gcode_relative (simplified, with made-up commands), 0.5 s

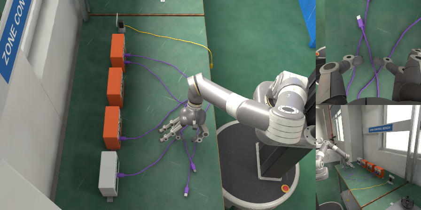R 455 177 884, 5 47 -88, 100 0 6, 23, tips 0 -24 158, 30 119 162, 0 22 160, -30 125 157. Camera 547 765 2192, 4 -50 -87, -100 -8 1

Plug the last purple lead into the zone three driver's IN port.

G91 G1 X-9.7 Y58.1 Z28.5 A-1.8 B-2.1 C7.2 S22.3
M100 (index) 0.0 0.8 -1.1
